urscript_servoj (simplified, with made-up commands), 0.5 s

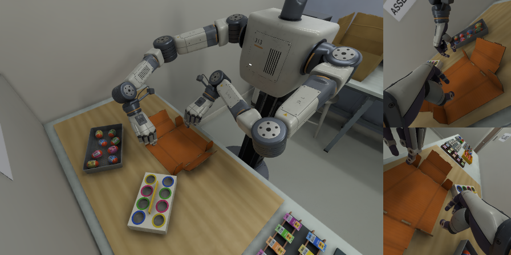R joints 75 30 -85 62 115 -67 -72, 619 -122 92, 0 0 -100, -8 100 0, 15, tips 14 26 124, 15 68 126, 7 44 74, -10 41 66, -21 39 60. L joints 68 6 -95 115 22 -108 103, 432 -79 117, 17 2 -98, -98 -3 -17, 12, tips 15 -27 124, 15 -66 126, 7 -43 74, -10 -40 66, -22 -39 59. Torso joints 731. Base. Camera 790 381 688, -43 -55 -71, -80 60 2
right: servoj([1.3098, 0.5210, -1.4770, 1.0824, 2.0044, -1.1759, -1.2608])
right: rq_move(215)
right: set_thumb([0.014, 0.026, 0.124])
right: set_index([0.015, 0.068, 0.126])
right: set_middle([0.007, 0.044, 0.074])
right: set_ring([-0.010, 0.041, 0.066])
right: set_little([-0.021, 0.039, 0.060])
left: servoj([1.1934, 0.0971, -1.6629, 2.0018, 0.3855, -1.8768, 1.7911])
left: rq_move(222)
left: set_thumb([0.015, -0.027, 0.124])
left: set_index([0.015, -0.066, 0.126])
left: set_middle([0.007, -0.043, 0.074])
left: set_ring([-0.010, -0.040, 0.066])
left: set_little([-0.022, -0.039, 0.059])
set_torso([0.731])
set_base([0.000, 0.000, 0.0000])

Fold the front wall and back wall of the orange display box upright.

right: servoj([1.3341, 0.5334, -1.4648, 1.0815, 2.0115, -1.2090, -1.2572])
right: set_thumb([0.015, 0.026, 0.124])
right: set_ring([-0.010, 0.041, 0.065])
right: set_little([-0.021, 0.039, 0.059])
left: servoj([1.3241, 0.0940, -1.7292, 1.9746, 0.4959, -1.4925, 1.3695])
left: rq_move(223)
left: set_thumb([0.015, -0.028, 0.124])
left: set_ring([-0.010, -0.040, 0.065])
left: set_little([-0.021, -0.039, 0.059])
